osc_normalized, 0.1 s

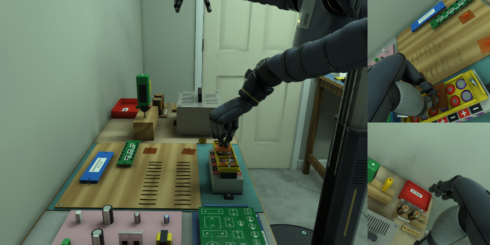R 484 -155 437, 0 0 -100, 100 0 0, 96, tips 15 -12 123, 21 106 124, 4 106 125, -13 107 122, -28 104 102. L 384 286 96, 0 0 -100, -99 -13 0, 0, tips 15 -37 124, 18 -49 125, 7 -44 64, -10 -41 57, -21 -41 52. Base. Camera 443 1026 430, 6 -93 -35, -100 -6 1

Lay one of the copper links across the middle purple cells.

[0.000, 0.000, 0.000, 0.000, 0.000, 0.000, -1.00, 0.000, 0.000, 0.000, 0.000, 0.000, 0.000, 0.000, 0.000, 0.000, 0.000, 0.000, 0.000, 0.000, 0.000, 0.000, -0.017, 0.013, -0.004, 0.000, 0.000, 0.000, 1.00, 0.000, 0.000, 0.000, -0.004, -0.007, 0.003, 0.000, 0.000, 0.000, 0.000, 0.000, 0.000, 0.000, 0.000, 0.000, 0.000, 0.000, 0.000]
